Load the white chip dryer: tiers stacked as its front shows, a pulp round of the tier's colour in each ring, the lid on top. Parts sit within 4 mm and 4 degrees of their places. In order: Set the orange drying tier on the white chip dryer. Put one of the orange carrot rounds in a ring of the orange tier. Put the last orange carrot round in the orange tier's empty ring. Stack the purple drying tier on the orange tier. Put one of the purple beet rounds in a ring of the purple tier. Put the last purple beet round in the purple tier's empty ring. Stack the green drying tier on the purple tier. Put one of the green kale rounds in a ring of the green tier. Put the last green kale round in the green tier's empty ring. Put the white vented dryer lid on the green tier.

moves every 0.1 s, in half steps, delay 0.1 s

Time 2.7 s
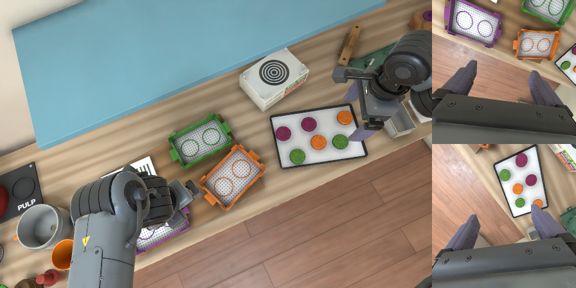C570 R566663320489599497506504600094e652632288 L465669272501599510580493560094e469570197

R500544500e500540498 L500544500e500544500
R500552500e501542496 L500552500e502548500
R500546500e500540498 L500546500e500544500
R500540500e500540500 L500540500e500540500
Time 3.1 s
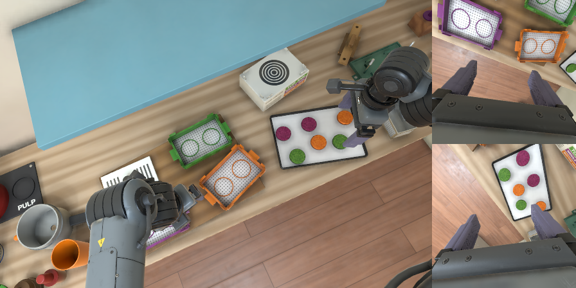C570 R566673320489599497506504600094e652640287 L465679272501599510580493560094e469580197

R500538500e500540500 L500538500e500540500
R500540498e500540500 L502540500e500540500
R500540500e500540500 L502540500e500540500
R500540500e500540500 L500540500e500540500
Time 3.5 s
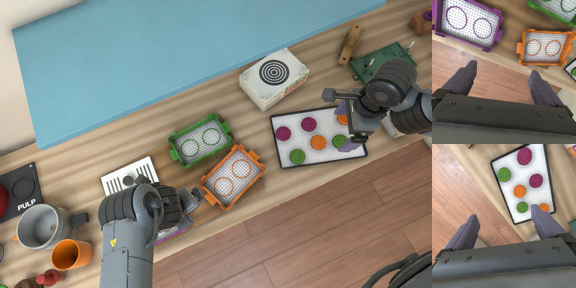C570 R566682320489599497506504600094e652649287 L465688272501599510580493560094e469589198

R500540500e500540500 L500540500e500540500
R500538500e500540500 L500538500e500540500
R500540500e500540500 L500540500e500540500
R500538500e500540500 L500540500e500538500
